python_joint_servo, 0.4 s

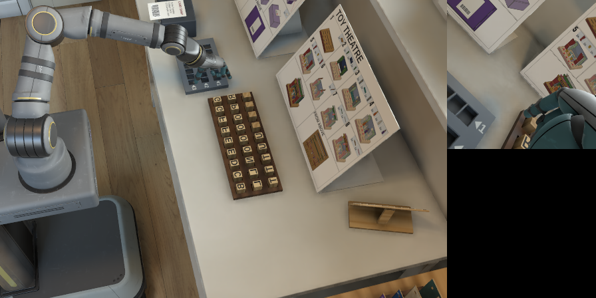R joints -78 56 -78 99 69 39 -18, 548 176 74, 0 0 -100, 100 -3 0, 61, tips 13 -11 103, 13 89 104, 5 36 62. Torso joints 403. Base. Camera 315 -802 1255, 15 52 -84, 97 -23 3
arm.servo_j([-1.360, 0.984, -1.363, 1.731, 1.198, 0.684, -0.317])
arm.gripper.move(0.061)
arm.move_thumb(0.013, -0.011, 0.103)
arm.move_index(0.013, 0.089, 0.104)
arm.move_middle(0.005, 0.036, 0.062)
torso.move(0.403)
base.move(0.000, 0.000, 0.000)

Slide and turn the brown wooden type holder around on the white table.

arm.servo_j([-1.359, 0.983, -1.363, 1.731, 1.198, 0.684, -0.319])
arm.move_thumb(0.013, -0.010, 0.103)
arm.move_index(0.014, 0.089, 0.104)
base.move(0.000, -0.015, 0.032)
